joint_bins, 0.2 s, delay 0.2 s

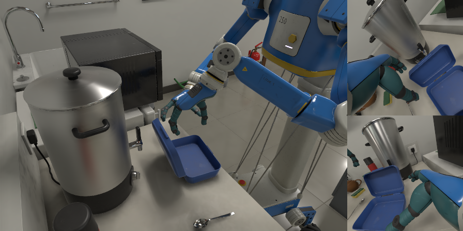R joints 11 37 -44 100 26 -13 81, 517 -22 117, 11 89 -45, 99 -12 0, 96, tips 15 -29 113, 21 122 113, 4 123 115. L joints 32 43 -26 113 32 -92 47, 570 201 247, -7 0 -100, -100 -7 7, 74, tips 15 -2 125, 21 -91 126, 4 -92 125. Torso joints 742. Base. Camera 780 736 668, -24 -79 -56, -96 29 0

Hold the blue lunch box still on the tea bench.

129 123 123 115 128 140 127 255 128 128 128 128 128 128 128 128 128 134 122 125 115 125 133 126 198 128 128 128 128 128 128 128 128 128 128 128 128 128
